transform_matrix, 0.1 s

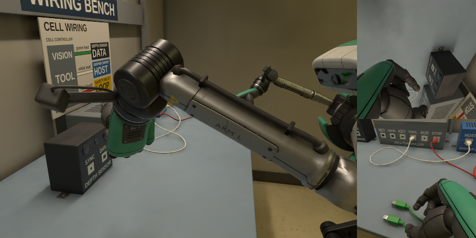R 458 -355 54, 0 62 -79, 100 0 -1, 15, tips 15 26 125, 15 68 125, 7 44 74, -10 40 66, -22 39 60. L 703 279 216, 65 -76 -5, 5 -2 100, 15, tips 15 -25 124, 15 -69 126, 7 -43 74, -10 -40 66, -22 -39 60. Base. Camera 473 700 370, 21 -93 -30, -97 -22 0
right matrix: 0.007 1.000 -0.004 0.458 0.787 -0.003 0.617 -0.355 0.617 -0.007 -0.787 0.054; gripper: 0.015; thumb: 0.015 0.026 0.125; index: 0.015 0.068 0.125; middle: 0.007 0.044 0.074; ring: -0.010 0.040 0.066; little: -0.022 0.039 0.060
left matrix: 0.760 0.052 0.648 0.703 0.649 -0.015 -0.760 0.279 -0.030 0.999 -0.045 0.216; gripper: 0.015; thumb: 0.015 -0.025 0.124; index: 0.015 -0.069 0.126; middle: 0.007 -0.043 0.074; ring: -0.010 -0.040 0.066; little: -0.022 -0.039 0.060
base: 0.000 0.000 0.000

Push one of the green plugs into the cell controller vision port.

right matrix: 0.007 1.000 -0.005 0.458 0.787 -0.002 0.617 -0.342 0.617 -0.008 -0.787 0.051; gripper: 0.016; thumb: 0.015 0.025 0.125; index: 0.015 0.068 0.126; little: -0.021 0.039 0.060
left matrix: 0.759 0.051 0.649 0.703 0.651 -0.015 -0.759 0.279 -0.029 0.999 -0.045 0.216; gripper: 0.016; middle: 0.006 -0.043 0.074
